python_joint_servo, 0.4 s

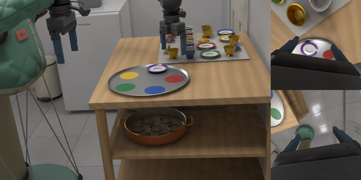R joints 106 82 -82 130 -73 107 -129, 513 -431 243, 0 0 -100, 0 -100 0, 110. L joints 113 30 -117 101 107 -72 112, 778 70 82, -1 0 -100, 76 -65 -1, 110. Torso joints 577. Base. Camera 973 -1500 594, -22 89 -40, 98 19 -9
right.servo_j([1.851, 1.431, -1.428, 2.271, -1.271, 1.862, -2.256])
right.gripper.move(0.110)
left.servo_j([1.966, 0.526, -2.039, 1.759, 1.870, -1.263, 1.963])
left.gripper.move(0.110)
torso.move(0.577)
base.move(0.000, 0.000, 0.000)

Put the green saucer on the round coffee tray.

right.servo_j([1.851, 1.434, -1.428, 2.272, -1.271, 1.861, -2.258])
left.servo_j([1.919, 0.555, -2.025, 1.572, 1.869, -1.310, 1.527])
base.move(0.000, 0.000, 0.001)
